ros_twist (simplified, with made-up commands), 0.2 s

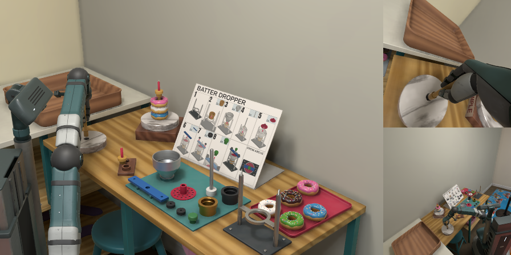R 60 623 115, 0 -1 -100, 3 100 -1, 4, tips 16 38 124, 21 57 125, 4 56 125. Base. Camera 384 -1345 971, 4 91 -42, 100 -5 -1

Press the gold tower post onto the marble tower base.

twist: {linear: {x: -0.006, y: -0.001, z: 0.000}, angular: {x: 0.00, y: 0.00, z: 0.00}}
gripper: {position: 0.000}
thumb: {thumb_x: 0.000, thumb_y: 0.000, thumb_z: 0.000}
index: {index_x: -0.001, index_y: -0.006, index_z: -0.002}
middle: {middle_x: 0.000, middle_y: 0.000, middle_z: 0.000}
cmd_vel: {linear: {x: 0.000, y: 0.000}, angular: {z: 0.00}}
